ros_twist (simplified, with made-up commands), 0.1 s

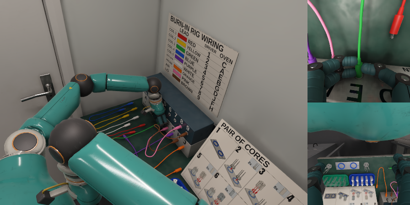R 197 -63 326, 1 0 -100, 0 100 0, 126, tips 0 -75 146, 12 74 147, -12 74 147. L 645 316 35, 13 -14 -98, 6 99 -14, 5, tips 0 12 128, 12 -9 130, -12 -11 131. Base. Camera 168 -316 840, 43 63 -64, 85 -52 6

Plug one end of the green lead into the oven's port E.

right_twist: {linear: {x: 0.000, y: 0.000, z: 0.000}, angular: {x: 0.00, y: 0.00, z: 0.00}}
right_gripper: {position: 0.126}
right_thumb: {thumb_x: 0.000, thumb_y: 0.000, thumb_z: 0.000}
right_index: {index_x: 0.000, index_y: 0.000, index_z: 0.000}
right_middle: {middle_x: 0.000, middle_y: 0.000, middle_z: 0.000}
left_twist: {linear: {x: 0.000, y: 0.000, z: 0.000}, angular: {x: 0.00, y: 0.00, z: 0.00}}
left_gripper: {position: 0.000}
left_thumb: {thumb_x: 0.000, thumb_y: 0.090, thumb_z: 0.041}
left_index: {index_x: 0.000, index_y: -0.080, index_z: 0.030}
left_middle: {middle_x: 0.000, middle_y: -0.090, middle_z: 0.030}
cmd_vel: {linear: {x: 0.000, y: 0.000}, angular: {z: 0.00}}
